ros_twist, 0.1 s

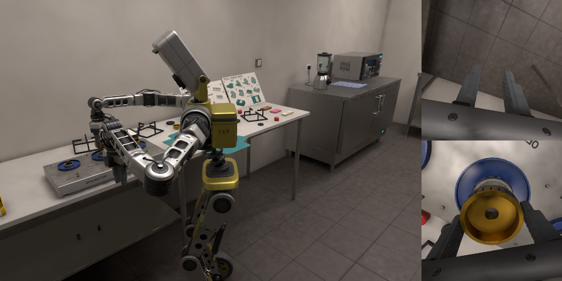R 565 -156 139, 0 0 -100, 7 100 0, 77. L 331 301 162, 0 0 -100, -77 63 0, 30. Base. Camera -21 1254 702, 1 -93 -37, -100 0 -3

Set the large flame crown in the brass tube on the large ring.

right_twist: {linear: {x: 0.002, y: 0.011, z: -0.084}, angular: {x: 0.00, y: 0.00, z: 0.00}}
right_gripper: {position: 0.067}
left_twist: {linear: {x: 0.000, y: 0.000, z: 0.000}, angular: {x: 0.00, y: 0.00, z: 0.00}}
left_gripper: {position: 0.030}
cmd_vel: {linear: {x: 0.000, y: 0.000}, angular: {z: 0.00}}
